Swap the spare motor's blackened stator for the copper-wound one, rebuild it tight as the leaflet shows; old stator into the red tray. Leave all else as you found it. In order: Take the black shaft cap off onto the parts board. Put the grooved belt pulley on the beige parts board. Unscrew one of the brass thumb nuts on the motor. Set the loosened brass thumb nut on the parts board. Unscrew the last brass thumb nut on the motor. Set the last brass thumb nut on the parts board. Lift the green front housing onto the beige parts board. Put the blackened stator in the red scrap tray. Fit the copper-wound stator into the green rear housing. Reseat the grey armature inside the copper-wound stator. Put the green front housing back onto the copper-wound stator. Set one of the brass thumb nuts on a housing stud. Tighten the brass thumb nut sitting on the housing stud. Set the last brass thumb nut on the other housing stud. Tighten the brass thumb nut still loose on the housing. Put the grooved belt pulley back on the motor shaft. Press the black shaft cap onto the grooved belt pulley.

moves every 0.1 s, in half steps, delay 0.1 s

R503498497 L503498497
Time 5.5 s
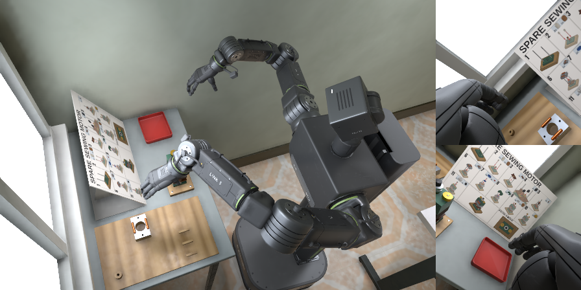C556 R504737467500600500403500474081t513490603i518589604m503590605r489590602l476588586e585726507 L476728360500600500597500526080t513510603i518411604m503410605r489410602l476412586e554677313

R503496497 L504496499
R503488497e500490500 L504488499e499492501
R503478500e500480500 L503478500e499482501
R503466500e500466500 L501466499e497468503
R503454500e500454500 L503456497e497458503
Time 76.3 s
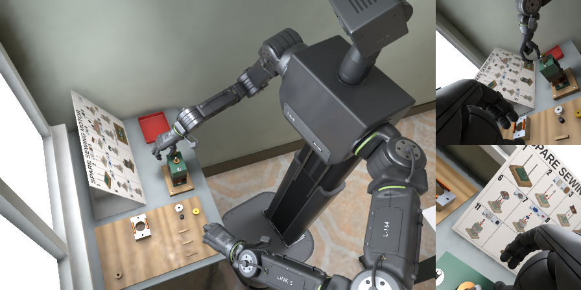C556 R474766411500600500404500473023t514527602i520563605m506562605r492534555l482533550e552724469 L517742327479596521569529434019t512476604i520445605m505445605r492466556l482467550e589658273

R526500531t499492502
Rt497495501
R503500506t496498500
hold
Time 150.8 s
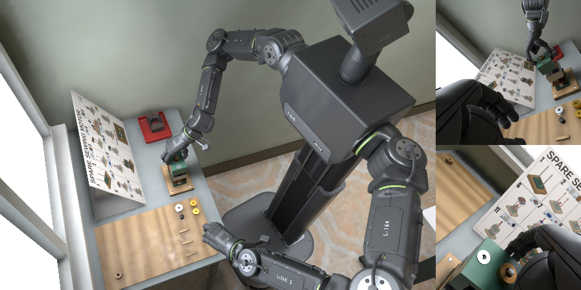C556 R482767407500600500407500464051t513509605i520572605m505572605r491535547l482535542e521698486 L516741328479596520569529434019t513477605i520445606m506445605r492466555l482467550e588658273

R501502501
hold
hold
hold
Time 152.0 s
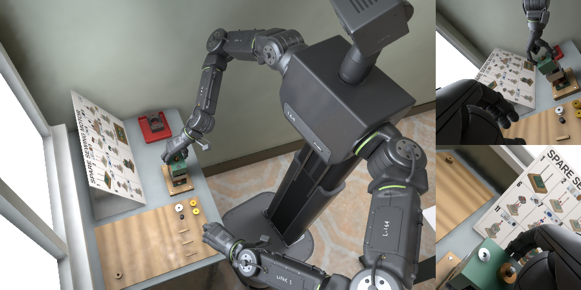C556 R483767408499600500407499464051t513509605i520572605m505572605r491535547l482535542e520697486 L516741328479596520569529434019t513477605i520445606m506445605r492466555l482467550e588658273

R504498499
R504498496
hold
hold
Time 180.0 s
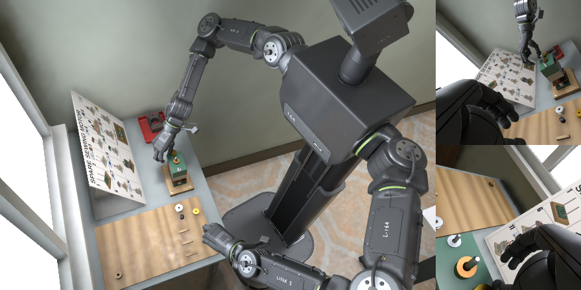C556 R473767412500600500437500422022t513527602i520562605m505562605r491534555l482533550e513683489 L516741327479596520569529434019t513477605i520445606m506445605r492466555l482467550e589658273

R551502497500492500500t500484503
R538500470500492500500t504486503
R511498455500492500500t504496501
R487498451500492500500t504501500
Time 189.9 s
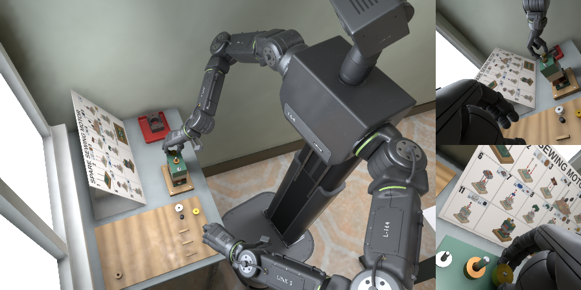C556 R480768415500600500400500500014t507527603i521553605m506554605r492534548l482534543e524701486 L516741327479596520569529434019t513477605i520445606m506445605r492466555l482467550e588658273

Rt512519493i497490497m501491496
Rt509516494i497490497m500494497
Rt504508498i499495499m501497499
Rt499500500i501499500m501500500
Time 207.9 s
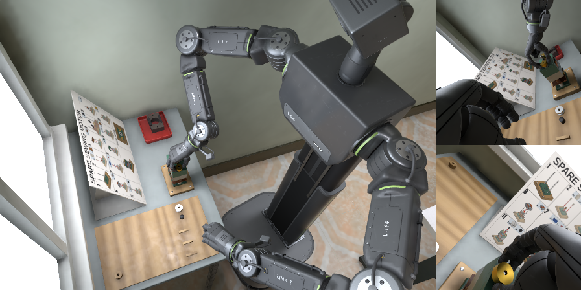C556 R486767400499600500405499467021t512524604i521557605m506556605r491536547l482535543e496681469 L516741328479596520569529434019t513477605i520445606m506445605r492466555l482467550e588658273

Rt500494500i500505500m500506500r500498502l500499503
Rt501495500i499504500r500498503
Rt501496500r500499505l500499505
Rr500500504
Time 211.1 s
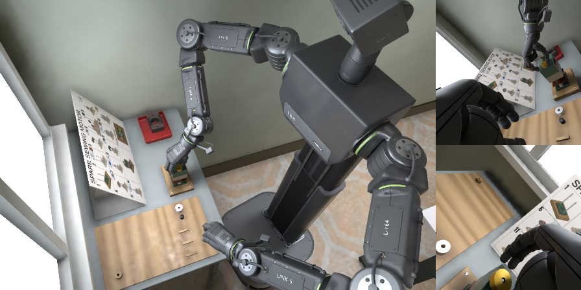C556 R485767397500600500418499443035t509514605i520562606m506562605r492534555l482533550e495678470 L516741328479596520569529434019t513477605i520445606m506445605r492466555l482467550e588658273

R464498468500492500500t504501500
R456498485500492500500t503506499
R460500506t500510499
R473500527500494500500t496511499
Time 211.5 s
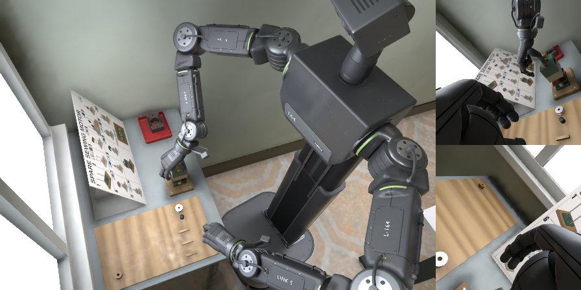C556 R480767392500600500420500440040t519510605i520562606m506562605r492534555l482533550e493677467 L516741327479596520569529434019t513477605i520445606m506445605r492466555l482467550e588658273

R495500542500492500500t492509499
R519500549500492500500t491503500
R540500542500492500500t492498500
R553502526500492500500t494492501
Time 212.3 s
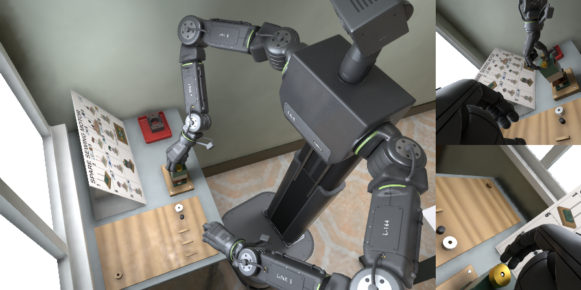C556 R485767400500600500424500435033t509516604i520562606m506562605r492534555l482533550e497676474 L516741328479596520569529434019t513477605i520445606m506445605r492466555l482467550e588658273

Rt503501500
hold
R504498499
R506498483500498500500t501501500
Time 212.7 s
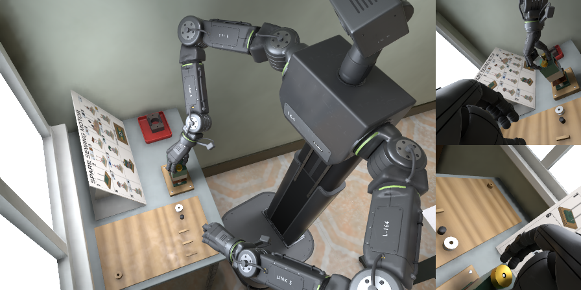C556 R485767400500600500424500434034t512516605i520562606m506562605r492534555l482533550e497676474 L516741328479596520569529434019t513477605i520445606m506445605r492466555l482467550e588658273

R503498466500496500500e483504466
R488498455500494500500
R474498455500492500500
R460498469499492501500
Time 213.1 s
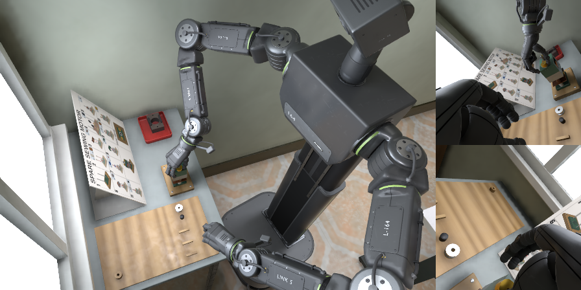C556 R485767394500600500426500433035t513515605i520562606m506562605r492534555l482533550e495677470 L516741328479596520569529434019t513477605i520445606m506445605r492466555l482467550e588658273

R456500490499492501500
R463500514499492501500t497504499
R478500537501492501500t494504499
R502500549501492501500t493501499
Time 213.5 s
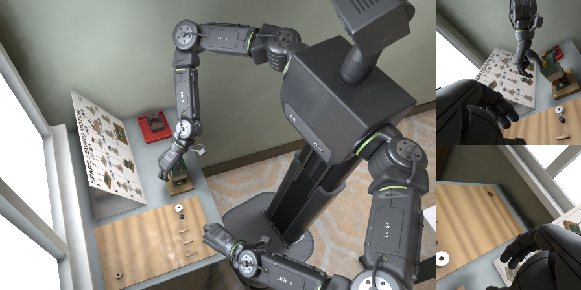C556 R479767392500600499429499429031t517518604i520562606m506562605r492534555l482533550e493676468 L516741327479596520569529434019t513477605i520445606m506445605r492466555l482467550e588658273

R525500552500492500500t493498500
R544502538500492500500t494494501
R554502516500492500500t498491502
R547500490500492500500t501491502e496506490
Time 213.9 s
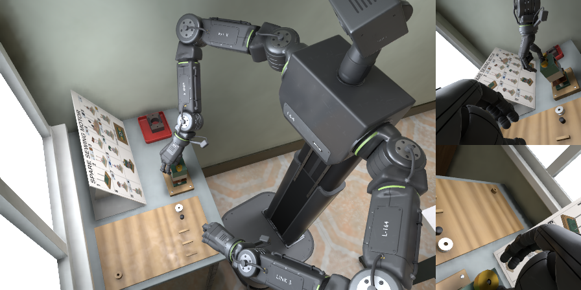C556 R481767399500600500432499426029t508521604i520562606m506562605r492534555l482533550e496674474 L516741328479596520569529434019t513477605i520445606m506445605r492466555l482467550e589658273

R529500467500492500500t502494501
R504498453500492500500t503499500
R483500452500492500500t503501500
R466498466500492500500t503503500
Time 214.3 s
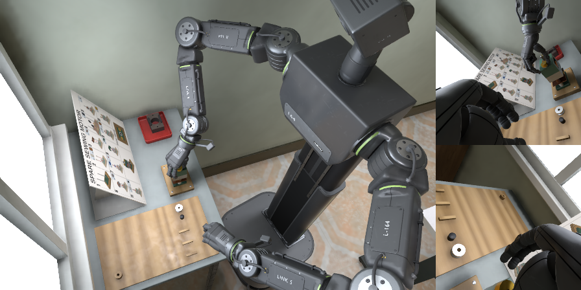C556 R486767394500600500436500423038t511512605i520562606m506562605r492534555l482533550e495675471 L516741328479596520569529434019t513477605i520445606m506445605r492466555l482467550e588658273

R456498485500492500500t501507499
R461498512500492500500t498508499
R472498531500492500500t494507499
R495500548500492500500t493503499
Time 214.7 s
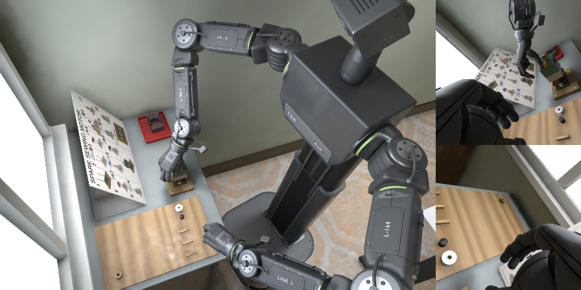C556 R479767392500600500440500420029t517521604i520562606m506562605r492534555l482533550e493674468 L516741327479596520569529434019t513477605i520445606m506445605r492466555l482467550e588658273

R517500554t493499500
R539502543500492500500t494495501
R550502524500492500500t497490502
R548500497500492500500t501488502e499504496
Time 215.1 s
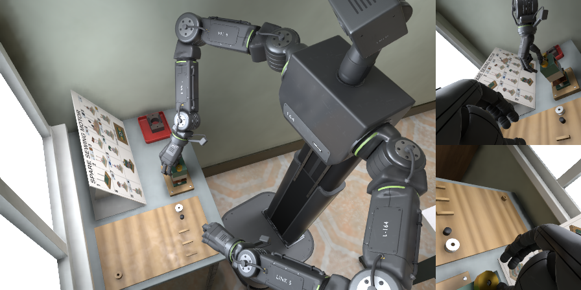C556 R481767398500600500442500418025t508525603i520562606m506562605r492534555l482533550e495673473 L516741328479596520569529434019t513477605i520445606m506445605r492466555l482467550e589658273

R534498471500492500500t504491501
R511498455500492500500t504497500
R490500451500492500500t503500500
R470500462500492500500t502503500
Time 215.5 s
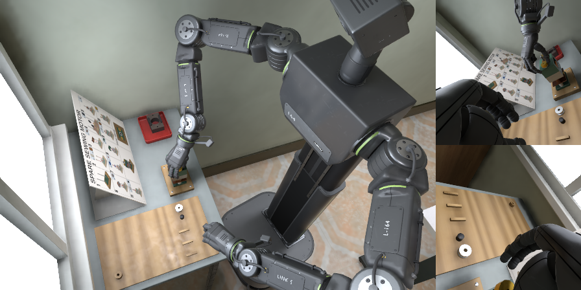C556 R486767393500600500447500415037t513512604i520562606m506562605r492534555l482533550e494674470 L516741328479596520569529434019t513477605i520445606m506445605r492466555l482467550e588658273

R459498479499492501500t500505500
R462498505499492501500t497507500
R469498529
R491500547500492500500t493502500
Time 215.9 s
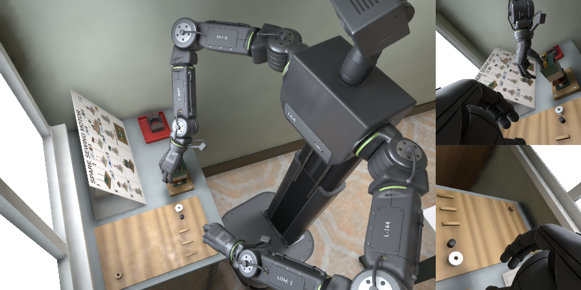C556 R481767391500600499450499413031t517519605i520562606m506562605r492534555l482533550e492673467 L516741327479596520569529434019t513477605i520445606m506445605r492466555l482467550e588658273

R510502555500492500500t493499500
R533502546500492500500t494494500
R547502532500492500500t498490501
R548500502500492500500t501489501
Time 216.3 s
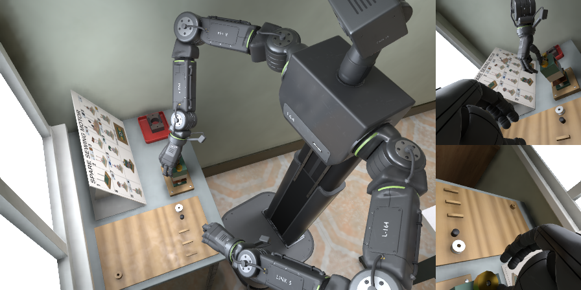C556 R481767398500600499454499411026t507523603i520562606m506562605r492534555l482533550e495671472 L516741328479596520569529434019t513477605i520445606m506445605r492466555l482467550e589658273

R539498477500492500500t504492501
R518498456500492500500t503497500e480504461
R497500449500492500500t503501500
R474500458500492500500
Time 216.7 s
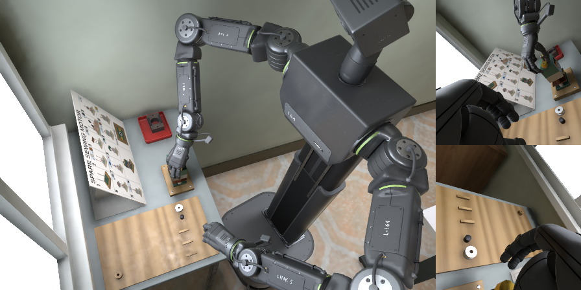C556 R487767393500600499458499409037t512512604i520562606m506562605r492534555l482533550e493673470 L516741328479596520569529434019t513477605i520445606m506445605r492466555l482467550e588658273

R462498473500494500500t500505500
R460498500501494501500t498507500
R466498523501492501500t494506500
R485500544500492500500t493503500
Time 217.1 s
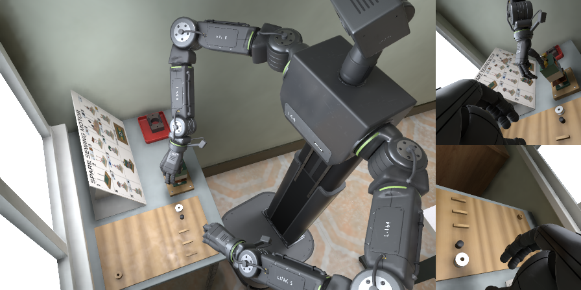C556 R481767391500600500462500408029t516520604i520562606m506562605r492534555l482533550e491671466 L516741327479596520569529434019t513477605i520445606m506445605r492466555l482467550e588658273

R505500555500492500500t494499500
R527502552500492500500t495494500
R540502542500492500500t496489501
R540502528t500483502
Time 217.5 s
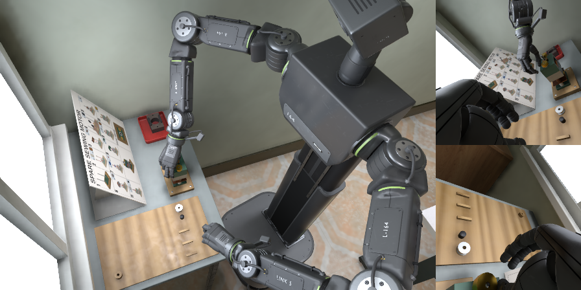C556 R482767397499600500466500406018t506532601i520562606m506562605r492534555l482533550e494669472 L516741327479596520569529434019t513477605i520445606m506445605r492466555l482467550e589658273

Rt505479504
Rt508485502
Rt504495501
Rt502503500
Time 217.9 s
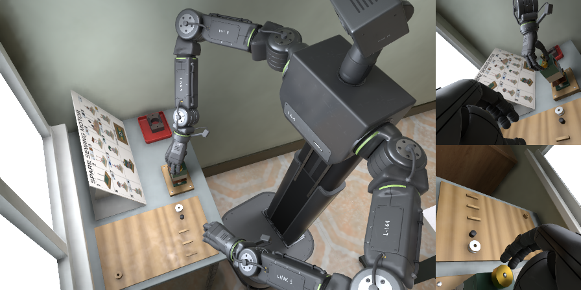C556 R486767400500600500467499406039t511511605i520562606m506562605r492534555l482533550e495670474 L517741328479596520569529434019t513477605i520445606m506445605r492466555l482467550e589658273

Rt501506500
hold
Rt500503500i500496500m500497500
R503500503t500507500i500494500m500492500
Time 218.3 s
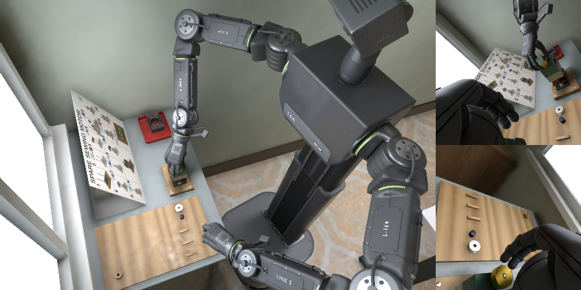C556 R486767399500600500467500406033t513516605i520562606m506562605r492534555l482533550e495670474 L516741328479596520569529434019t513477605i520445606m506445605r492466555l482467550e588658273

R503502503t500510500m500495500
Rt500505500i500494500m500495500
Rt500505500i500495500m499500500
R503500500t500506498i500496499m499496499
Rt502521492i499491496m499490496r500500498l501500498
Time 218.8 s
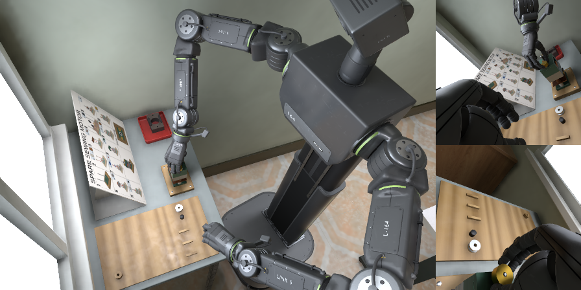C556 R486768400500600500467500406020t513523605i520555606m505556605r492534555l482533550e495670474 L516741328479596520569529434019t513477605i520445606m506445605r492466555l482467550e588658273

Rt504533484i498484494m499484493
Rt504534482i497483493m499483492r500500497
Rt503533483i497482493m500482492l501500498
R501498499500506500500r500500498
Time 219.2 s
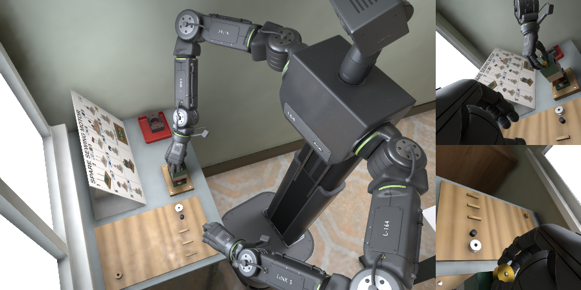C556 R486768400500600500467500406015t514527604i520554605m503555605r492534553l482533548e495670474 L516741328479596520569529434019t513477605i520445606m506445605r492466555l482467550e588658273

R501498499500538500500i497481493r500500498l501500498e510518510
R503498500500576500500i497483493r500500498l500500498
R501498501500606500500t502530486i497485495m498485493r500500498l500500498e514548500
R501498501499618501500t503526488i498488496m498486494r500500498l500500498
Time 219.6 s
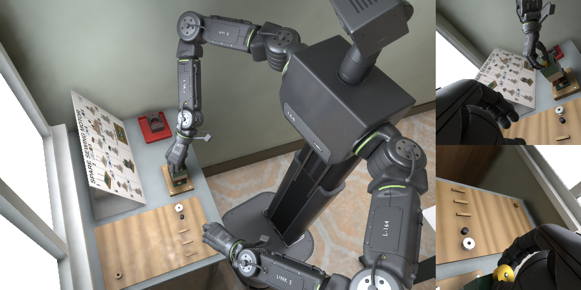C556 R486768399501600500445500416015t512526604i520552605m507555605r492534551l483533546e496673475 L516741328479596520569529434019t513477605i520445606m506445605r492466555l482467550e588658273

R499498501500622503500t505523491i498490497m498487495r500500498e495554459
R499500504501616501500t506519493i498492497m498488495r500501498l500501498
R499498504501584501500t507517494i498494498m498489496
R500498506501548501500t508516495i498495498m499490496
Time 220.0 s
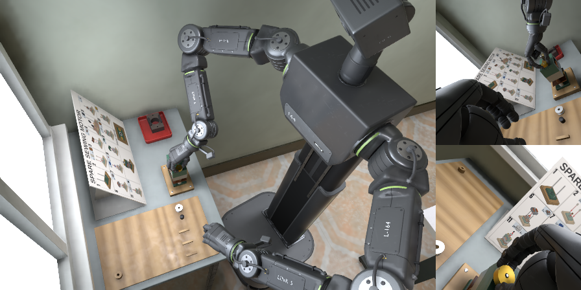C556 R486768399500600499405500468016t509526604i520551605m506556605r492534548l482533544e497681471 L516741327479596520569529434019t513477605i520445606m506445605r492466555l482467550e588658273

Rt508515495r500501499l500501499
Rt509520493i498493498m500487495
Rt509524490i497489496m499485493
Rt510529487i497486495m499482492r499501499l500501500
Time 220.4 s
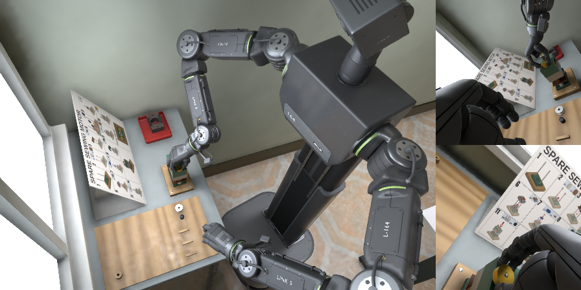C556 R486768399500600500402500481016t510526604i521553605m506556605r492535547l482534543e496684468 L516741327479596520569529434019t513477605i520445606m506445605r492466555l482467550e589658273

Rt505515495i498493497m499491496
Rt500499500i500501500m500501500r500499500l500499500
Rt500499500r501499501l500499500
Rt500498500i500502500m500502500
Rt501498500i499502500m500502500
Rt500497500i499502500m500503500
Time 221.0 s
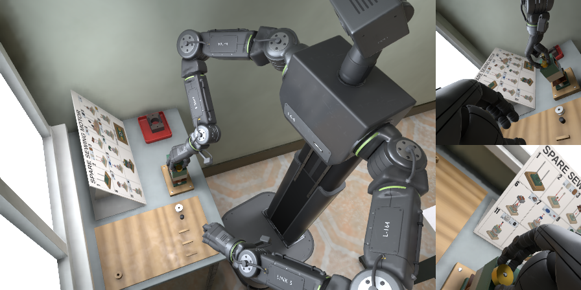C556 R486768400499600500402499481021t509524604i522556605m506557605r492535548l482534543e496684468 L516741328479596520569529434019t513477605i520445606m506445605r492466555l482467550e588658273

Rt501493500i499506500m500505500r500500502l500500501
Rt502494501i499506500r499499505l501499504
Ri499504500m500502500
Rt502498500
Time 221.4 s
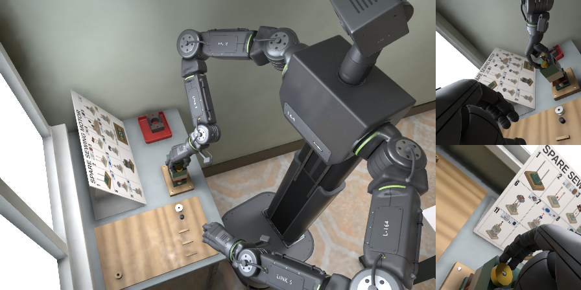C556 R486768400500600500402500481030t510518604i520561605m506562605r492535550l482534544e496684468 L516741328479596520569529434019t513477605i520445606m506445605r492466555l482467550e588658273

Rr500500502l500500504
Rr500500502
R501500501500478500500t501500500
R501500501500442500500r500500502l500500501e502470527
